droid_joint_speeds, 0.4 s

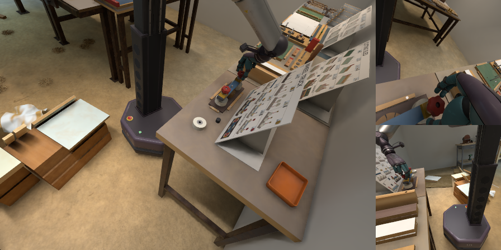R joints 18 90 52 79 -37 59 -112, 446 178 920, 0 -1 -100, -80 60 -1, 50, tips 15 14 124, 24 80 126, 6 79 126, -10 41 64, -22 40 58. Torso joints 928. Base. Camera 794 -558 1412, -39 49 -78, 62 76 17

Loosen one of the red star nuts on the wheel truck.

[0.13, -0.37, -0.48, 0.81, 0.34, -1.90, 1.47, 0.47, 0.000, 0.000, 0.000, 0.000, 0.000, 0.000, 0.000, 0.000, 0.000, 0.000, -0.003, 0.004, 0.000, 0.000, 0.000, 0.001, 0.000, 0.000, 0.000]
